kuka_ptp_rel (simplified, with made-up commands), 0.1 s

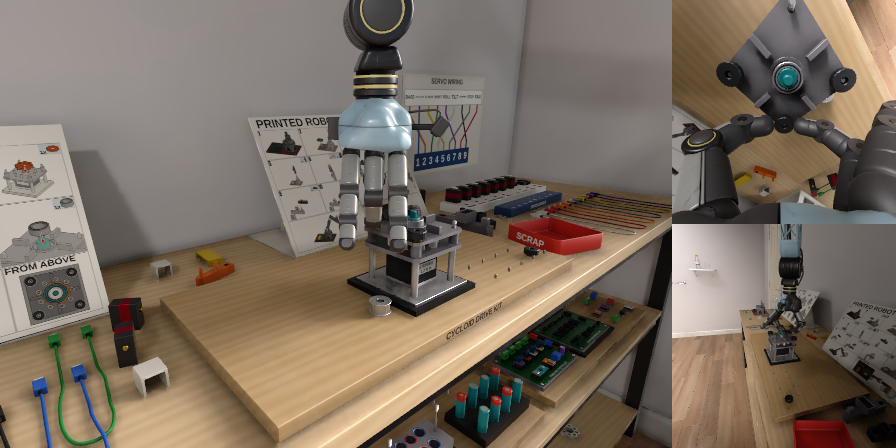R joints -32 62 6 107 -26 12 -80, 529 358 123, 0 0 -100, -78 63 0, 24, tips 0 -25 158, 30 123 158, 0 22 160, -30 125 157. Torso joints 858. Camera 74 726 293, 80 -53 -29, -55 -83 -1

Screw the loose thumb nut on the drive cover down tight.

PTP_REL {A1 -0.02, A2 0.08, A3 0.06, A4 -0.18, A5 0.02, A6 0.13, A7 0.01}
GRIP(25.2)
SET_thumb({thumb_x 0.0, thumb_y -0.5, thumb_z 0.9})
